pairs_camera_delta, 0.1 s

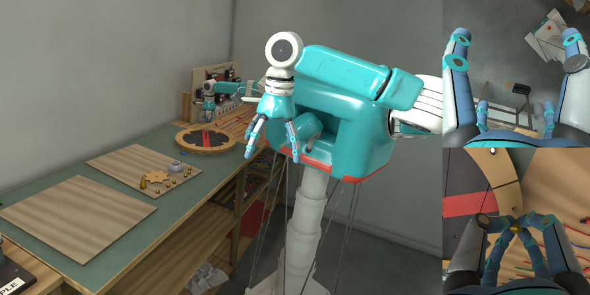R -79 -163 1782, -7 91 41, 74 -23 63, 9, tips 0 -11 121, 11 0 121, 0 11 121, -11 0 121. L 114 -2 674, -7 91 40, -65 -34 68, 126, tips 0 73 123, 73 0 123, 0 -73 123, -73 0 123. Base. Camera 1504, 7 -91 -40

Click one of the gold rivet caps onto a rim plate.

R: position x=-1 y=+15 z=+5 grip=-9 thumb thumb_x=+0 thumb_y=+16 thumb_z=-11 index index_x=-25 index_y=+0 index_z=-17 middle middle_x=+0 middle_y=-23 middle_z=-15 ring ring_x=+25 ring_y=+0 ring_z=-17 | L: position x=+0 y=+0 z=+0 | base forward=+0 left=+0 turn_left=+0.0
